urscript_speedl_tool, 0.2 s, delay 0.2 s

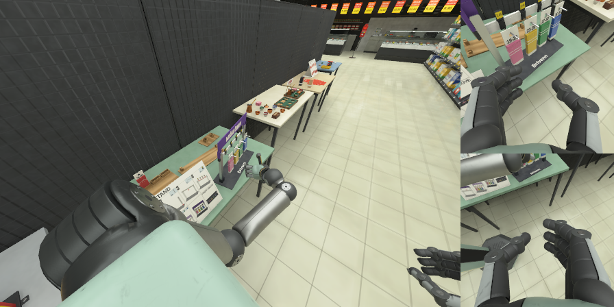R 424 412 88, -26 69 67, 89 -11 45, 21, tips 0 -20 145, 23 18 147, 0 19 146, -23 18 147. L 130 628 600, -20 58 79, 97 0 25, 50, tips 0 34 145, 23 -33 146, 0 -33 147, -23 -33 147. Base. Head 44 41. Camera 892, 0 65 76, 100 0 0

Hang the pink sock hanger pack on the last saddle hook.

halt
